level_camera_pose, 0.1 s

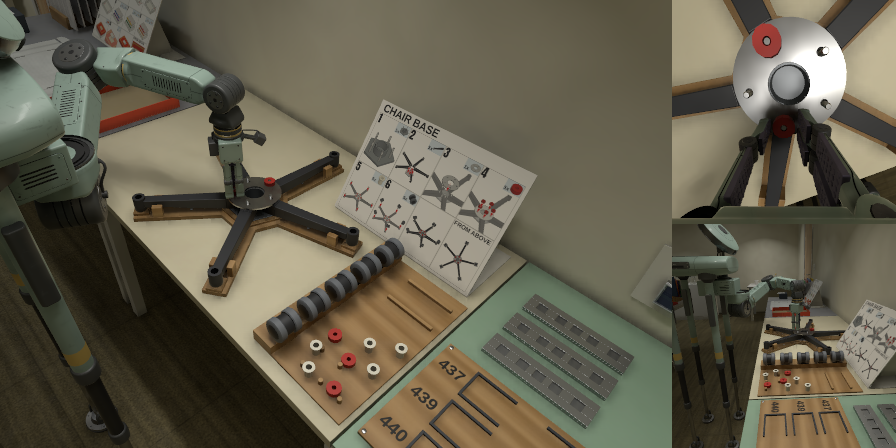R -213 746 986, 0 100 0, 27 0 -96, 34. Base. Camera 828, 4 66 75, 100 -6 0
R447686496500600500527500404034 B500500500

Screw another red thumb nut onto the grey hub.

R447687496500600500533500406000
